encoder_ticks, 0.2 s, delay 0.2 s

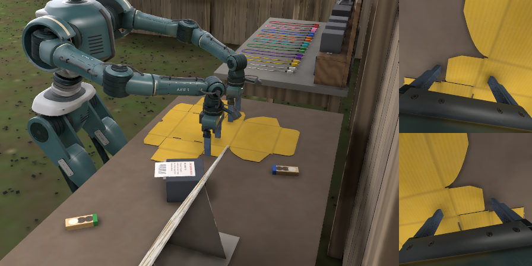R joints 79 18 -90 54 86 -80 36, 596 -139 26, 0 5 -100, 0 -100 -5, 110. L joints 79 18 -92 52 87 -78 35, 600 145 14, 1 -3 -100, 0 -100 3, 110. Torso joints 360. Base. Camera 950 -1371 747, -27 84 -47, 95 32 1
2951,2254,1025,2658,3026,1137,2454,110,2950,2249,998,2638,3034,1161,2443,110,360,0,0,2048

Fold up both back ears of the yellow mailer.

2931,2240,1024,2632,3014,1156,2445,110,2943,2249,1002,2632,3040,1170,2433,110,360,0,0,2048
